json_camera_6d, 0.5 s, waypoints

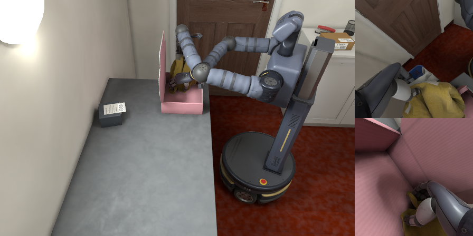R 4 -177 1677, -22 46 86, -97 -7 -22, 62, tips 15 9 124, 21 86 125, 4 86 125, -12 86 122, -28 89 109. L 46 -373 1717, -3 85 53, -13 52 -84, 2, tips 15 -33 125, 21 -50 125, 3 -50 127, -13 -47 122, -28 -49 109. Base. Camera 1879, 1 -71 -70
{"right": {"position": [0.004, -0.177, 1.677], "rotation": [0.043, 0.884, -0.465, -0.974, -0.067, -0.216], "gripper": 0.062, "thumb": [0.015, 0.009, 0.124], "index": [0.021, 0.086, 0.125], "middle": [0.004, 0.086, 0.125], "ring": [-0.012, 0.086, 0.122], "little": [-0.028, 0.089, 0.109]}, "left": {"position": [0.046, -0.373, 1.717], "rotation": [0.992, 0.095, -0.089, -0.125, 0.520, -0.845], "gripper": 0.002, "thumb": [0.015, -0.033, 0.125], "index": [0.021, -0.050, 0.125], "middle": [0.003, -0.050, 0.127], "ring": [-0.013, -0.047, 0.122], "little": [-0.028, -0.049, 0.109]}, "base": [0.000, 0.000, 0.000]}

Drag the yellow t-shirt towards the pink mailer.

{"right": {"position": [0.007, -0.177, 1.680], "rotation": [0.045, 0.884, -0.465, -0.975, -0.062, -0.211], "gripper": 0.073, "thumb": [0.016, 0.000, 0.123], "index": [0.021, 0.090, 0.125], "middle": [0.004, 0.090, 0.125], "ring": [-0.012, 0.090, 0.122], "little": [-0.028, 0.091, 0.108]}, "left": {"position": [0.046, -0.373, 1.718], "rotation": [0.992, 0.094, -0.090, -0.126, 0.520, -0.845], "gripper": 0.000, "thumb": [0.018, -0.058, 0.116], "index": [0.020, -0.039, 0.121], "middle": [0.005, -0.043, 0.123], "ring": [-0.013, -0.047, 0.122], "little": [-0.028, -0.050, 0.109]}, "base": [0.000, 0.000, 0.000]}
